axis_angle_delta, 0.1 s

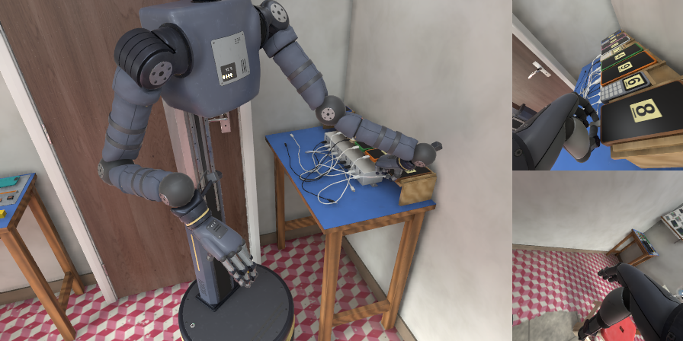R 339 -302 219, 0 0 -100, 99 17 0, 96, tips 15 -12 123, 21 106 124, 4 106 125, -13 107 122, -28 104 102. L 444 412 104, -13 15 -98, 93 -34 -17, 0, tips 10 -40 105, 18 -57 108, 7 -45 63, -10 -43 56, -22 -42 51. Base. Camera 752 -673 830, -55 64 -54, 78 62 -5

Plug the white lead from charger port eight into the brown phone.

right position: 0.2 0.2 0.0; rotation: -0.75 0.66 0.00 0.1; thumb: 0.0 0.0 0.0; index: 0.0 0.0 0.0; middle: 0.0 0.0 0.0; ring: 0.0 0.0 0.0; little: 0.0 0.0 0.0
left position: 0.7 0.7 0.1; rotation: 0.47 -0.72 -0.51 0.3; thumb: 1.2 -2.4 -1.9; index: 0.7 2.6 -2.2; middle: 0.0 0.0 0.0; ring: 0.0 0.0 0.0; little: 0.0 0.0 0.0
base: 0.0 0.0 0.0
